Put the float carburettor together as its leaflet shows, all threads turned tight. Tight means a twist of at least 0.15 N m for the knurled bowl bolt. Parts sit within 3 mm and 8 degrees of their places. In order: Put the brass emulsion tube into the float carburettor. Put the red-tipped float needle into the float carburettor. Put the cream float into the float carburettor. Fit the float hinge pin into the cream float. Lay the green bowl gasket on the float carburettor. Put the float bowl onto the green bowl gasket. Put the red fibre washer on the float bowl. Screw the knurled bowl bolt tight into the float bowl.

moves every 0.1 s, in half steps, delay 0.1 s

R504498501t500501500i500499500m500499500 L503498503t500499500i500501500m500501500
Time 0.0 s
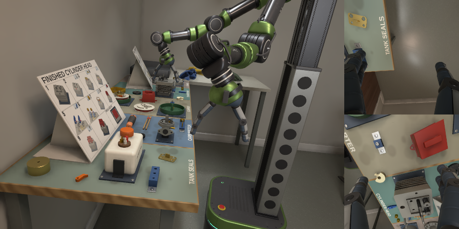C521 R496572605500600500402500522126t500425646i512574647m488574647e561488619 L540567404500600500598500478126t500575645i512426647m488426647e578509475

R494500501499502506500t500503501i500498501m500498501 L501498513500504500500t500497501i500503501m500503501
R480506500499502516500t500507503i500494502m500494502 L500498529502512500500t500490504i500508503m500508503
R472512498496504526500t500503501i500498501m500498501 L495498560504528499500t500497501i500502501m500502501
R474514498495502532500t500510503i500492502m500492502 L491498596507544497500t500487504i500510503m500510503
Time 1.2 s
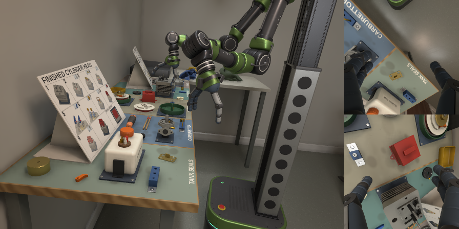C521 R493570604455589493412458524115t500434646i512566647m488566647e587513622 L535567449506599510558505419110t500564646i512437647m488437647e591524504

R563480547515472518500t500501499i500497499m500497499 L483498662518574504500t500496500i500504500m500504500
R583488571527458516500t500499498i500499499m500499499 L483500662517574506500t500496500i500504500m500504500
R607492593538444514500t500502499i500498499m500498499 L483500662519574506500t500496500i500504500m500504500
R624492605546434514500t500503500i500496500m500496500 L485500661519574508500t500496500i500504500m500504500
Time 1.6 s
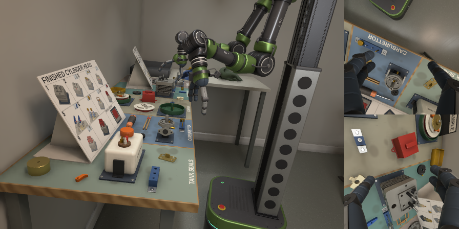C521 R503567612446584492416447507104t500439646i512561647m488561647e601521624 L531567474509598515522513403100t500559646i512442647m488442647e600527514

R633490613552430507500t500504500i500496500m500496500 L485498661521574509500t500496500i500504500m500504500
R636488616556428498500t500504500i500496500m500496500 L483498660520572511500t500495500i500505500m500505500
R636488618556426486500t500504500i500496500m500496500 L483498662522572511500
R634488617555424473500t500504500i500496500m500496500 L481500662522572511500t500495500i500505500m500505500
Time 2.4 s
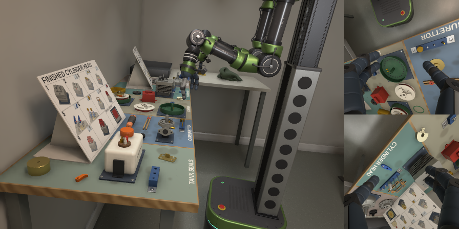C521 R542564646464593497441475424087t500448646i512552647m488552647e635528628 L526567523515595526447530421080t500549646i512452647m488452647e611528520

R627490614520418447500t500504500i500495500m500495500 L481500662525570518500t500496500i500505500m500505500
R625490611516420456500t500502500i500498500m500498500 L481498662527570518500t500496500i500505500m500505500
R610492598514428466500t500511500i500492500m500492500 L482498658527568518500t500496500i500505500m500505500
R588492577509442477500t500502500i500498500m500498500 L483500652527566518500t500496500i500505500m500505500
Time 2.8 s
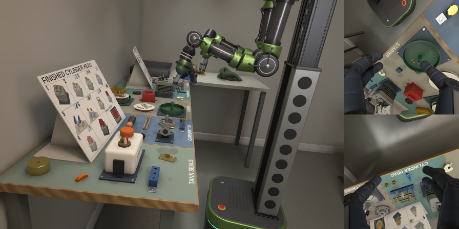C521 R562563663491600497475495403078t500452646i512547647m488547647e642528627 L523567548518593531419532451069t500544646i512458647m488458647e610528521

R559496550507462485500t500508500i500493500m500493500 L485500632523556517500t500495500i500504500m500504500
R533498528t500497500i500502500m500502500 L485500605519544514500i500503500m500503500
R514498511503490497500i500502500m500502500 L491498570514528509500t500487498i500510499m500510499
L494498538t500496499i500504499m500504499
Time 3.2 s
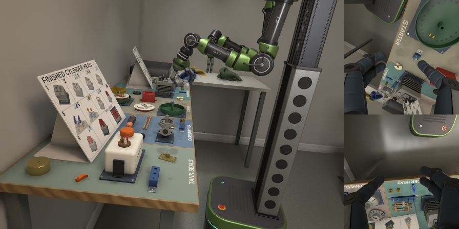C521 R571562672500600500495500400069t500457646i512543647m488543647e648528623 L521567568521591535406529480060t500539646i512462647m488462647e606528522

Lt500502500i500499500m500499500
hold
hold
Li500498500m500498500
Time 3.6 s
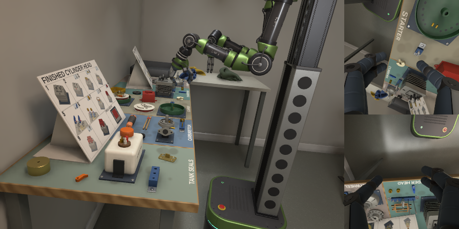C521 R571562672500600500497500400073t500454646i512545647m488545647e648527623 L520567571521591537405528485057t500538645i512464647m488464647e605528523

R502500500
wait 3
L502498498
hold
hold
B500501500
B497506502
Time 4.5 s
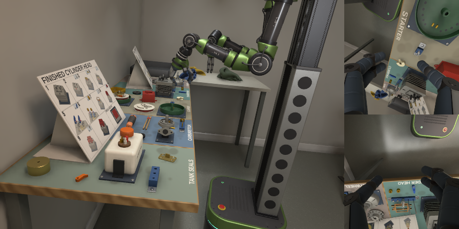C521 R571562672500600500497500400073t500454646i512545647m488545647e648527623 L520567571521591537405528485059t500539646i512462647m488462647e605528523

B492515505
B486526508
B481536510
B476545513
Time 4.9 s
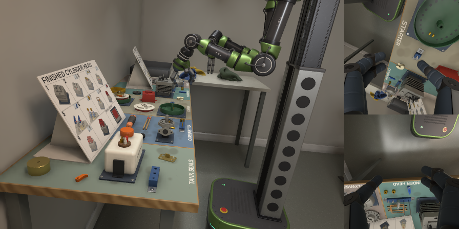C521 R572563664500600499498499400073t500454646i512545647m488545647e650527617 L522567562520591537405528483059t500539646i512462647m488462647e607528517

B472552515
B470557516
B468559517
B468560518
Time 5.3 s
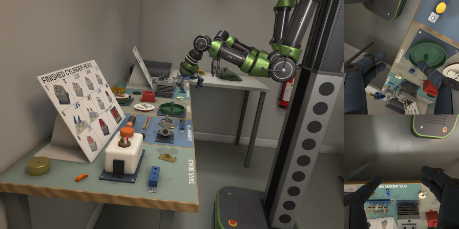C521 R575562639500600500502500400073t500454646i512545647m488545647e654527595 L529567535519591538406528480059t500539646i512462647m488462647e616528492

B468559518
B470557517
B472553516
B475547514
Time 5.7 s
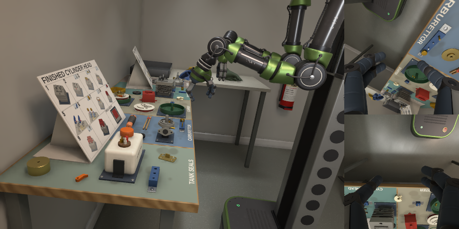C521 R579562605500600500508500400073t500454646i512545647m488545647e661527568 L540567499517590539407528475059t500539646i512462647m488462647e627528464

B479538511
B485529508
B490519506
B496509503
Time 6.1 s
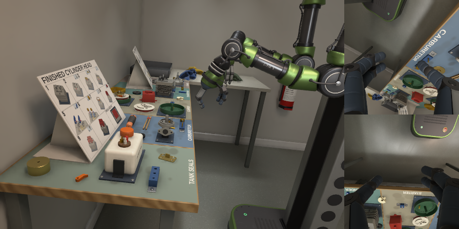C521 R583562586500600500511500401073t500454646i512545647m488545647e666528551 L547567479515590540408528472059t500539646i512462647m488462647e636528446

hold
hold
hold
hold
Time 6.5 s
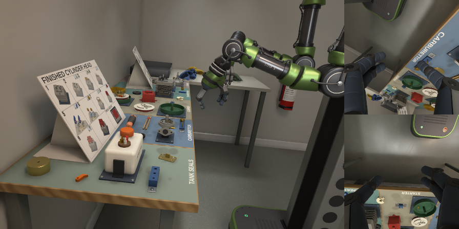C521 R583562586500600500511500401073t500454646i512545647m488545647e666528548 L546567479515591539408528472059t500539646i512462647m488462647e637528443

hold
L501498498t500497500i500503500m500503500
L493500506t500494500i500504500m500504500
L482502514t500497500i500503500m500503500
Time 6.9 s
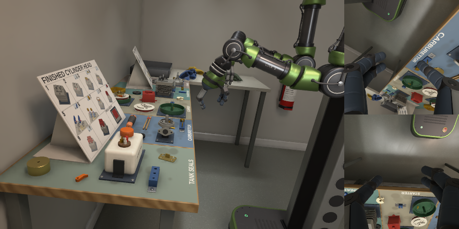C521 R583562585500600500511500401073t500454646i512545647m488545647e666527548 L547567478515591540408528472057t500538646i512463647m488463647e637528443

L475504521t500493499i500505500m500505500
L469504525t500482495i500514497m500514497
L469504527t500495500i500505500m500505500
L467504526t500500501
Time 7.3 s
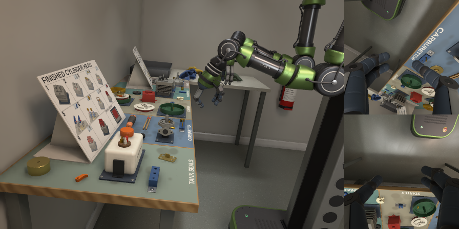C521 R583562586500600500511500401073t500454646i512545647m488545647e666527548 L543568481516591539408528472035t500525643i512473645m488473645e634527444

L467504526t500497500i500504500m500504500
L466506528t500499501i500502501m500502501
L464506527t500495499i500504499m500504499
L464506527t500486496i500512497m500512497
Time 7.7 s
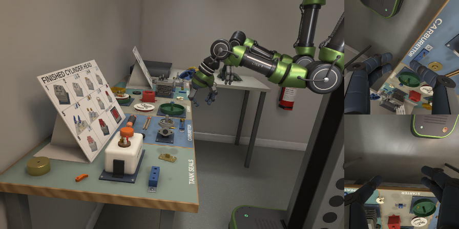C521 R583562586500600500511500401073t500454646i512545647m488545647e666527548 L537569486516591540408528472032t500524645i512475646m488475646e628526446

L464506527t500497501i500504500m500504500
L467508526t500500502i500502501m500502501
L467510526t500500501i500501501m500501501
L469514525500498500500t500486495i500511497m500511497
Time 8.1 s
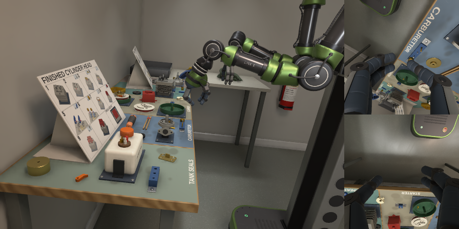C521 R583562586500600500511500401073t500454646i512545647m488545647e666527548 L532570490516591539408528472022t500519645i512480646m488480646e622525448

L469520525t500497501i500504501m500504501
L473530522t500501501i500500501m500500501
L475540521t500497500i500503500m500503500
L479560516t500503501i500500501m500500501
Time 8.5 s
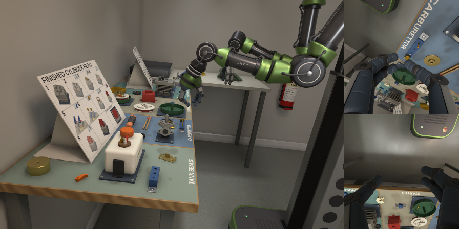C521 R583562586500600500511500401073t500454646i512545647m488545647e666527548 L527574494516591539409528471012t500514645i512485646m488485646e617523450

L484576513
L491580507i500498501m500498501
L496568505
L499544502
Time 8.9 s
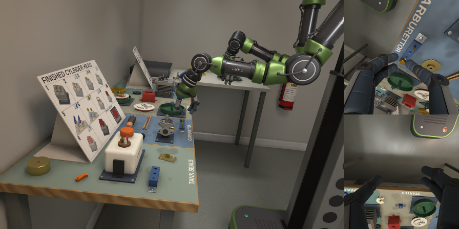C521 R583562586500600500511500401073t500454646i512545647m488545647e666527548 L524585496516590540409529471014t500516645i512485647m488485647e614522452

L502524501
hold
hold
hold
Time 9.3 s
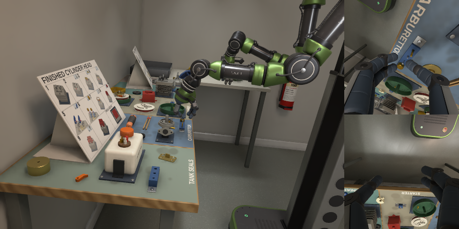C521 R583562586500600500511500401073t500454646i512545647m488545647e666527548 L524589496515591540409528471014t500516645i512485647m488485647e613521452

L498504499
L494508500
L486518503
L482524504
L481528506
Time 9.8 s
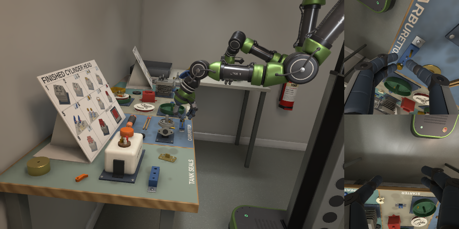C521 R583562586500600500511500401073t500454646i512545647m488545647e666527548 L523590496515591540409528471014t500516645i512485647m488485647e612521452

L485530505501500503500
L490528503
L496526500
L500520500
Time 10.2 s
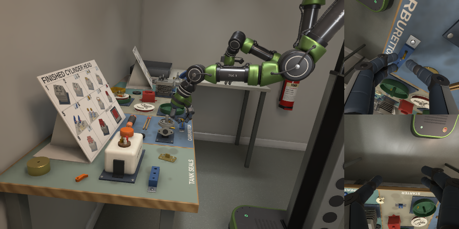C521 R583562586500600500511500401073t500454646i512545647m488545647e666527548 L520595497515590540408528471014t500516645i512485647m488485647e608519454

L503514499
L503508499
hold
hold
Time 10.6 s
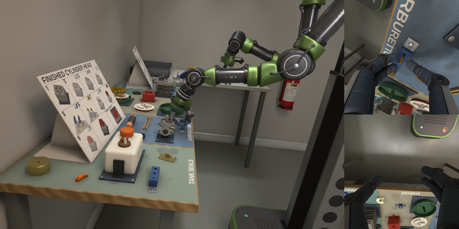C521 R583562586500600500511500401073t500454646i512545647m488545647e666527548 L520598497515590540408528471014t500516645i512485647m488485647e607519454

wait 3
L502498501
hold
hold
Lt500495500i500505500m500505500
hold
Li500506500m500506500
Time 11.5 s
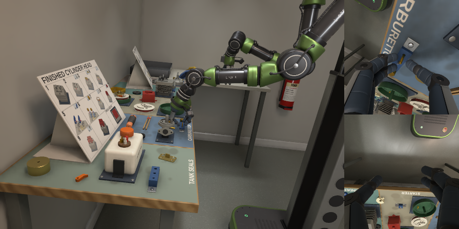C521 R583562586500600500511500401073t500454646i512545647m488545647e666527548 L520598497515590540408528471013t500516645i512485647m488485647e607519454

L502496501t500495500i500506500m500506500
Lt500495500i500506500m500506500
L503492499t500495500i500505499m500505499
L503490499t500499499i500502499m500501499
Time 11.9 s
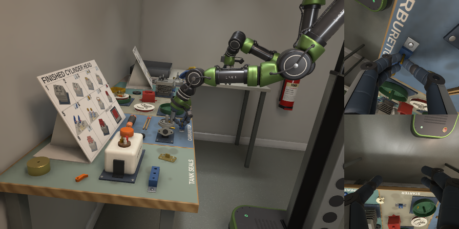C521 R583562586500600500511500401073t500454646i512545647m488545647e666527548 L520598497515590540408528471000t500509645i512492647m488492647e607519454

L501484498t500500499
L503480499m500499500
L503474499
L503468499
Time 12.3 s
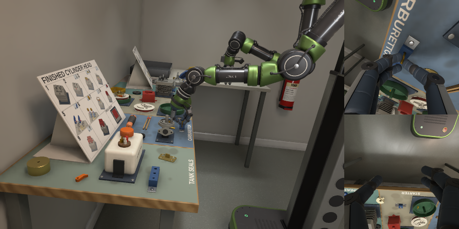C521 R583562586500600500511500401073t500454646i512545647m488545647e666527548 L520596497515590540408528471000t500509645i512493647m488494646e607519454

L503464499
L503466499
L503472499
hold
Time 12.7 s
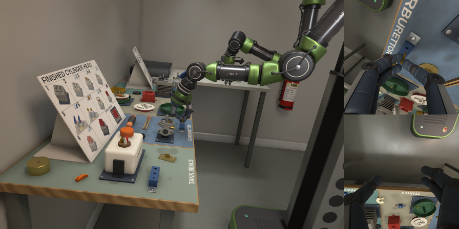C521 R583562586500600500511500401073t500454646i512545647m488545647e666527548 L520591497515591540408528471000t500509645i512493647m488494646e609519453

hold
hold
L500496500
hold
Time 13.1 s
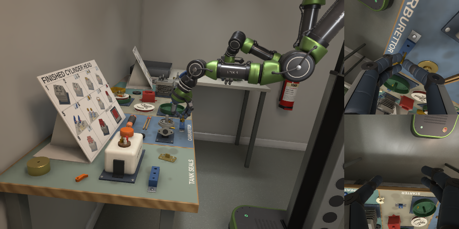C521 R583562586500600500511500401073t500454646i512545647m488545647e666527548 L520589497515590540408528471000t500509645i512493647m488494646e609520453

hold
L503488499
L503476499
L501454498
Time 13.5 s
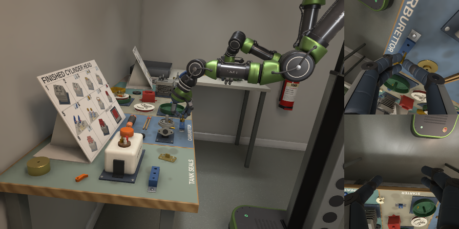C521 R583562586500600500511500401073t500454646i512545647m488545647e666527548 L520589497515590540408528471000t500509645i512493647m488494646e609520453

L500434496
L495420490498496499500
L492416482499492497500
L480422467499486497500
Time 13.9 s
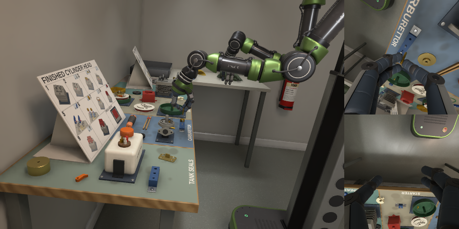C521 R583562586500600500511500401073t500454646i512545647m488545647e666527548 L519579497514591540409527470000t500509645i512493647m488494646e610520453

L471434453499480497500
L461452438498472499500
L454468429498468499500
L450480422498464499500
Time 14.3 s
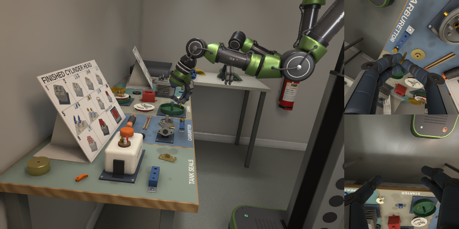C521 R583562586500600500511500401073t500454646i512545647m488545647e666527548 L514570490511591541413528460000t500509645i512493647m488494646e608519452

L449488419499464497500
L449492421499466497500
L451494426501468498500
L461496438500474500500
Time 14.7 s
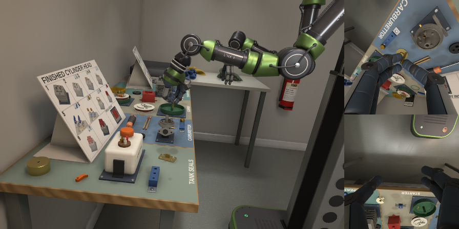C521 R583562586500600500511500401073t500454646i512545647m488545647e666527548 L506568478504591542422529445000t500509645i512493647m488494646e603517449

L471496453500478500500
hold
L493498485
hold
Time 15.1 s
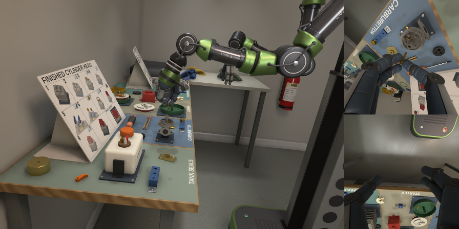C521 R583562586500600500511500401073t500454646i512545647m488545647e667527548 L501567471500591542429529436000t500509645i512493647m488494646e600516447

hold
hold
L502504501
L502510501
L504518500
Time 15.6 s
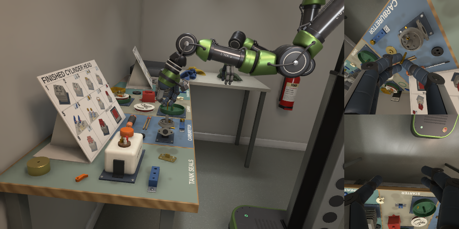C521 R583562586500600500511500401073t500454646i512545647m488545647e667527548 L501568470500591542429529436000t500509645i512493647m488494646e600516447

L504522500501500498500
L505520498
L503516499
hold
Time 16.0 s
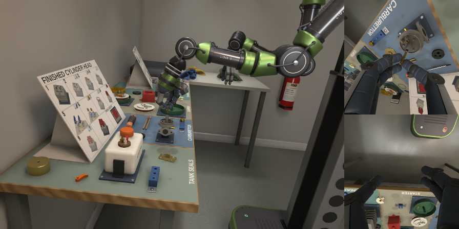C521 R583562586500600500511500401073t500454646i512545647m488545647e666527548 L501571470500591542429530436000t500509645i512493647m488494646e600516447

hold
L503500499
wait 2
L503500499
L503502499
L503504499
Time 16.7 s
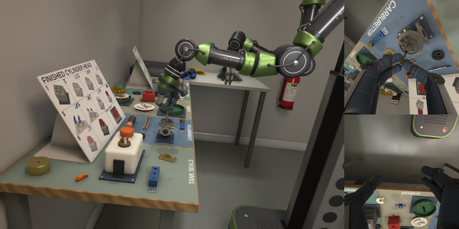C521 R583562586500600500511500401073t500454646i512545647m488545647e667527548 L501572470500591542429530436000t500509645i512493647m488494646e599515447

L503508499
L503510499
L503512499
L502514501
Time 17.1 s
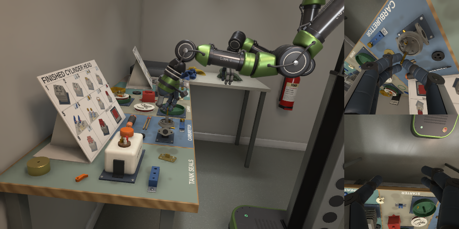C521 R583562586500600500511500401073t500454646i512545647m488545647e667527548 L501573470500591542429530436000t500509645i512493647m488494646e599516447

L502516501
L502516501
L503512499
hold
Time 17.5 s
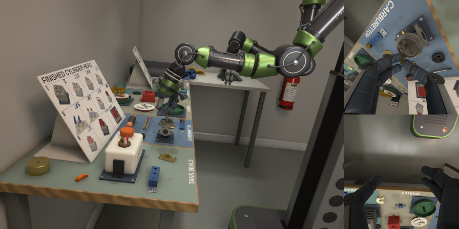C521 R583562586500600500511500401073t500454646i512545647m488545647e667527548 L501576470501591542429530436000t500509645i512493647m488494646e599515447

L503502499
hold
hold
hold
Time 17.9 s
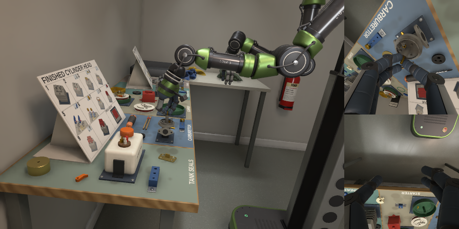C521 R583562586500600500511500401073t500454646i512545647m488545647e667527548 L501577470500591542429530436000t500509645i512493647m488494646e599515447

Li500501500
Li500501500
Lt500502500i500498500m500498500
Lt500503500i500497500m500497500
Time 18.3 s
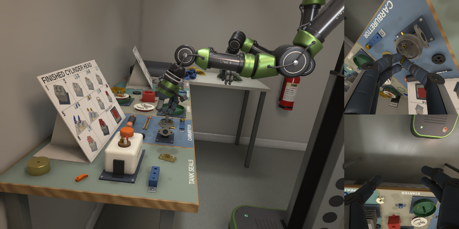C521 R583562586500600500511500401073t500454646i512545647m488545647e667527548 L501577470500591542429530436000t500509645i512493647m488494646e599515447

Lt500505500i500496500m500495500
Lt500505500i500493500m500493500
Lm500494500
hold
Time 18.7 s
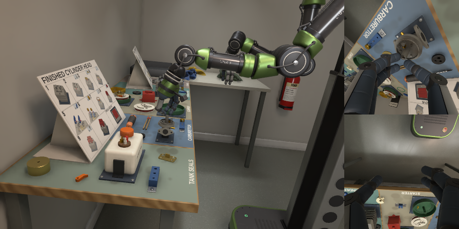C521 R583562586500600500511500401073t500454646i512545647m488545647e667527548 L501577470500591542429530436007t500514645i512489647m488489646e599515447

Lt500501501
hold
Lt500501500
hold
L503494499
L502488501
L502478501
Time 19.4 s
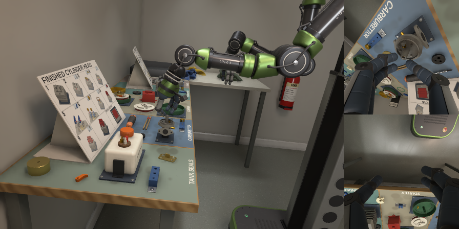C521 R583562586500600500511500401073t500454646i512545647m488545647e666527548 L501577470500591542429530436014t500516645i512485647m488485646e599515447

L502466501
L503456499
L503450499
L503452499
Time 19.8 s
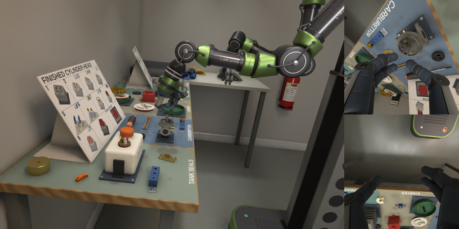C521 R583562586500600500511500401073t500454646i512545647m488545647e667527548 L501573470500591542429530436014t500516645i512485647m488485646e600516447

L503460499
L502472501
hold
hold
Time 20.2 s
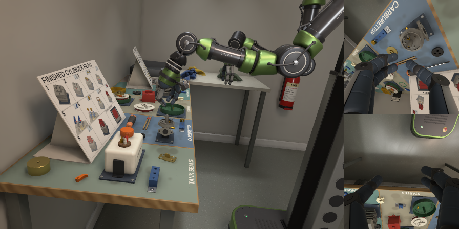C521 R583562586500600500511500401073t500454646i512545647m488545647e666527548 L501566470500591542429530436014t500516645i512485647m488485646e600516447

hold
hold
Lm500499501
Lt500508503i500492502m500491503
Lt500527506i500473505m500472506
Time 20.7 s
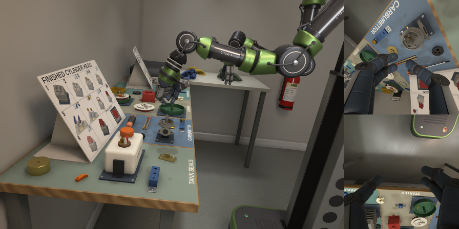C521 R583562586500600500511500401073t500454646i512545647m488545647e666527548 L501566470500591542429530436015t500517645i512484647m488485647e599515447

Lt500545504i500456503m500459503
Lt500546498i500455498m500451497
Lt500534494i500465494
L503498499m500480495
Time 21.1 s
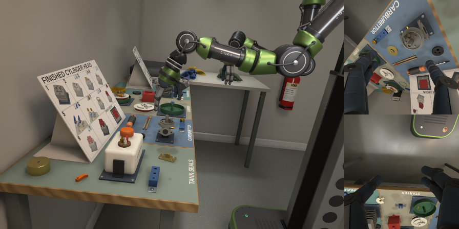C521 R583562586500600500511500401073t500454646i512545647m488545647e667527548 L501566470500591542429530436107t500563649i512440650m488438650e599515447

hold
Li500497499
Lt500498500i500502500m500502500
L504498501t500495502i500504502m500503501
L505500504t500497500i500503500m500503500
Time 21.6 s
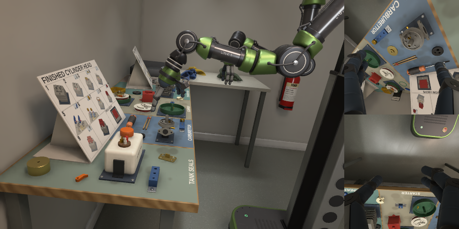C521 R583562586500600500511500401073t500454646i512545647m488545647e667527548 L501566470500591542429530436126t500573646i512428647m488428647e599515447

L507500509502500501500t500495501i500504501m500503501
L508502512504498500500t500486504i500511503m500511503
L511502515506498500500t500497499i500503499m500503499
L513502516506498500500
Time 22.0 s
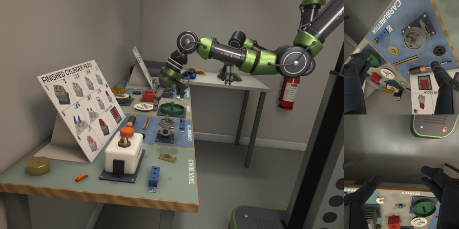C521 R583562586500600500511500401073t500454646i512545647m488545647e667527548 L502566471500590543430531436111t500564648i512435649m488435649e600516447

L513502516506500500500t500504497i500499498m500499498
L513504518506500500500t500499499i500502499m500502499
L513504518506498500500t500496500i500504500m500504500
L514502518506498500500t500496500i500504500m500504500
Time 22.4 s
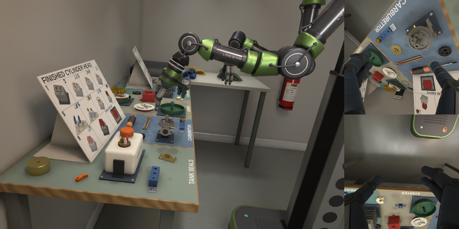C521 R583562586500600500511500401073t500454646i512545647m488545647e666527548 L504566474500589546430533437111t500565646i512437647m488436647e602517447

L514502518508498501500t500496500i500504500m500504500
L513502518t500496500i500504500m500504500
L513504518506498500500t500496500i500504500m500504500
L513504518506498500500t500496500i500504500m500504500
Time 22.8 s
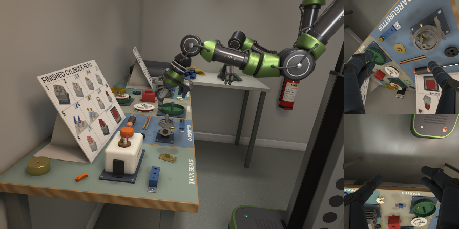C521 R583562586500600500511500401073t500454646i512545647m488545647e666527548 L505567477499587549430535437102t500560646i512441647m488440647e603518447

L514502518508498501500t500496500i500505500m500504500
L514502518508498501500t500496500i500505500m500504500
L514502518508500501500t500496500i500505500m500504500
L513502518506500500500t500496500i500505500m500504500
